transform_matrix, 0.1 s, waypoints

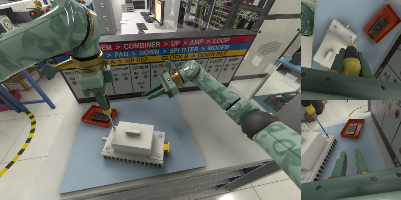R 566 -56 128, -9 88 -46, 100 10 -1, 20. L 448 101 223, -1 0 -100, 99 11 -1, 29. Base. Head -7 44. Camera 161 -10 493, 71 -9 -70, -12 -99 0
right matrix: -0.039 0.995 -0.087 0.566 0.463 0.096 0.881 -0.056 0.886 -0.006 -0.464 0.128; gripper: 0.020
left matrix: -0.115 0.993 -0.007 0.448 0.993 0.115 0.001 0.101 0.002 -0.007 -1.000 0.223; gripper: 0.029
base: 0.000 0.000 0.000
head: -0.124 0.770

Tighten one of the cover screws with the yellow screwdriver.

right matrix: -0.040 0.995 -0.089 0.566 0.467 0.097 0.879 -0.056 0.883 -0.007 -0.469 0.128
left matrix: -0.536 0.844 -0.002 0.446 0.844 0.536 0.004 0.100 0.005 0.000 -1.000 0.223; gripper: 0.000
head: -0.131 0.772
